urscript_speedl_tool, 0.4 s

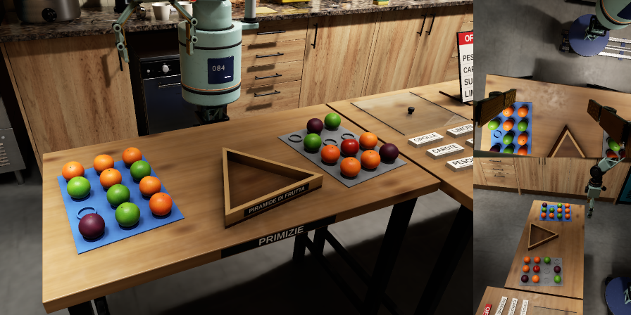R -222 340 1087, 0 100 0, 92 0 40, 176. Base. Camera 591, 1 53 85, 100 -2 0

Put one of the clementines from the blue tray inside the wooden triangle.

speedl(in_tool([0.000, 0.000, 0.000, 0.00, 0.00, 0.00]), a=5)
rq_move(0)
set_base([0.000, -0.029, 0.065])
